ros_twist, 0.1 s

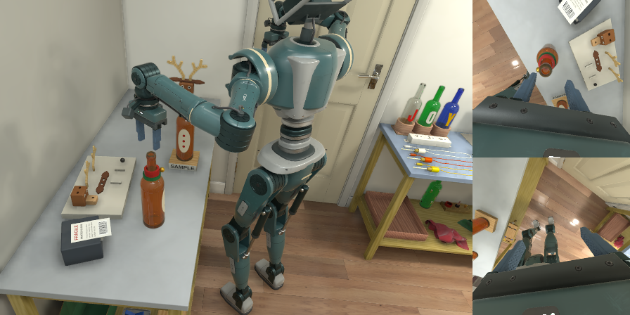R 325 -200 408, 0 0 -100, 0 -100 0, 110. L 126 530 335, 0 1 -100, 98 21 0, 57. Base. Camera -658 946 926, 57 -58 -58, -65 -75 11

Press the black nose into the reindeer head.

right_twist: {linear: {x: 0.000, y: 0.000, z: 0.000}, angular: {x: 0.00, y: 0.00, z: 0.00}}
right_gripper: {position: 0.110}
left_twist: {linear: {x: 0.208, y: -0.031, z: -0.056}, angular: {x: -0.05, y: 0.02, z: -0.41}}
left_gripper: {position: 0.057}
cmd_vel: {linear: {x: 0.000, y: 0.000}, angular: {z: 0.00}}
